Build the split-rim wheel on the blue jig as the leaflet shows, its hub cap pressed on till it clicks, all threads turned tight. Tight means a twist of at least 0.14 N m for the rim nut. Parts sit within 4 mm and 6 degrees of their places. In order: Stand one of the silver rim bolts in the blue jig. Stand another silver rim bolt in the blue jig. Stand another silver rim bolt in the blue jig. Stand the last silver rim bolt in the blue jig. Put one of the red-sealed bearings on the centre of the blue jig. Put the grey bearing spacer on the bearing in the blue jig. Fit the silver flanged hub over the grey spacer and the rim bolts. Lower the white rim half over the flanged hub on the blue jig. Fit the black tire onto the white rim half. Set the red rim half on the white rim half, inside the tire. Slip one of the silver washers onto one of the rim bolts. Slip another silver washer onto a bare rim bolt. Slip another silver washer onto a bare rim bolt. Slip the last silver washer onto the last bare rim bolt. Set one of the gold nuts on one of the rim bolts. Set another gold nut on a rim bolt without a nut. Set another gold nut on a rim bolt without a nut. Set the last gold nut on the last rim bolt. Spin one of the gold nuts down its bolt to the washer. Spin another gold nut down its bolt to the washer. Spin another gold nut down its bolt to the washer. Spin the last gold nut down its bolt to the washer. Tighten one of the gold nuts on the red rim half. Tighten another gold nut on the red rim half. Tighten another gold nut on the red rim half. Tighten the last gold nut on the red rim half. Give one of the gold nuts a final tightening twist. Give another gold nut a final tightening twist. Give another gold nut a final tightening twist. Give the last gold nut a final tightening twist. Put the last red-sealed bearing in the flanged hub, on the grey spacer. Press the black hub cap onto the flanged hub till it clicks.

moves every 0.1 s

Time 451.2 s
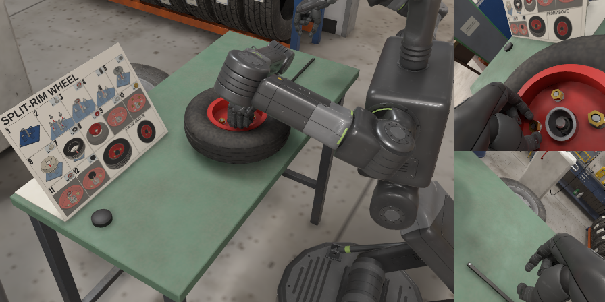C542 R564696612500600500408500538010t515529624i515564625m507543574r490541566l479539560e658677608 L508718514500600500582500557011t515471624i515434625m506456574r490460566l478461560e506642459

hold
hold
L500500499t500496500i500504500
hold
Li500504500
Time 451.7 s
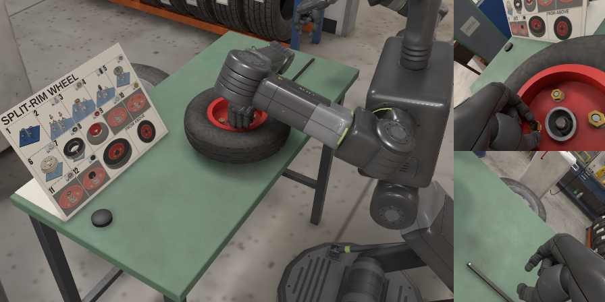C542 R564696612500600500408500538010t515529624i515564625m507543574r490541566l479539560e659677608 L508717514500600500582500557007t515469624i515437625m506456574r490460566l478461560e506642459

Lt500502500i500505500
Li500505500
Li501505500
Lt501493499i501507498l501500499
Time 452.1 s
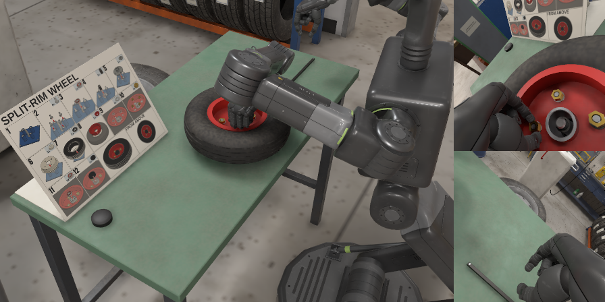C542 R564696612500600500408500538010t515529624i515564625m507543574r490541566l479539560e659677608 L508717514500600500582500557007t515471624i516441626m506456574r490460566l478461560e506642459

Lt502477493i504521491m500500497r500500498l501499498
Lt504464484i507534481r500500497l501500497
Lt505462480i508537477m500500497l501500497
Lt505461480i508538477m500500497r500500497
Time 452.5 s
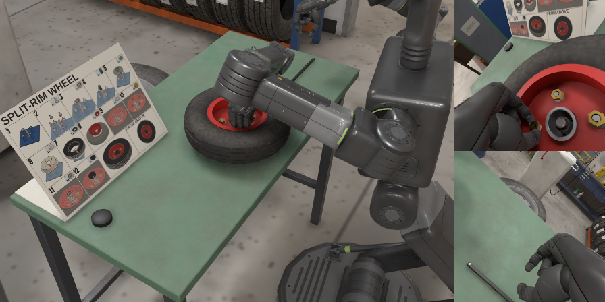C542 R564696612500600500408500538010t515529624i515564625m507543574r490541566l479539560e659677608 L508718514500600500582500557003t515467624i516442625m506456571r490460563l479461557e506642459

Lt505462481m500500497r500500497l500500497
Lt504465483i507535480m500500497
Lt505464482i508536479m500500497r500500497l500500498
Lt505462480i508538477m500500497l500499498
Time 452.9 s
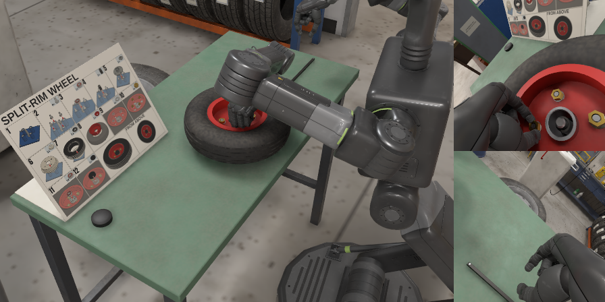C542 R564696612500600500408500538010t515529624i515564625m507543574r490541566l479539560e659677608 L508718514500600500582500557003t515467624i516442625m506456567r491460559l479461554e506642459

L500500499500501500500m500500497r499499497
L500500499500505500500t504466484i507534481m500500497l500499498
L500500499500511500500t505462481i508537478m500500497
L500500499500514500500i508538477m500499498r500499499l500499499
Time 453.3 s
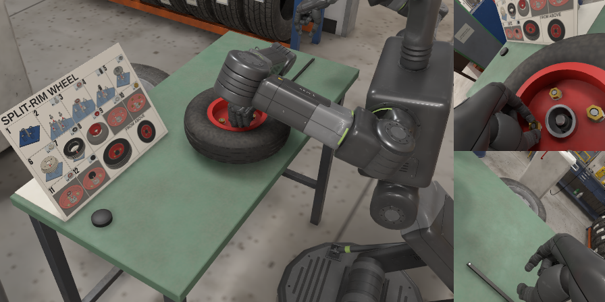C542 R564696612500600500408500538010t515529624i515564625m507543574r490541566l479539560e659677608 L508718514500600500587500549003t516467624i516442625m507456563r490459557l478460552e506642458

L500500499500514500500
L500500499501514500500i508537477r500498499l500499499
L500500500501514500500
L499500500500514500500
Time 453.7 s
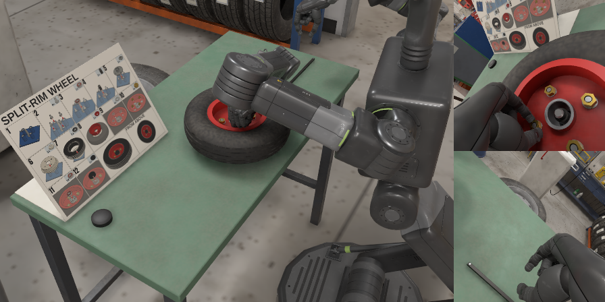C542 R564696612500600500408500538010t515529624i515564625m507543574r490541566l479539560e659677608 L508718514499600500595500531003t520467624i516442625m507455563r490457556l478458551e505641454

L499500500500514500500t500463480
L500500500500511500500
L499500501500507499500
L499500501501505499500t496463481i508538477
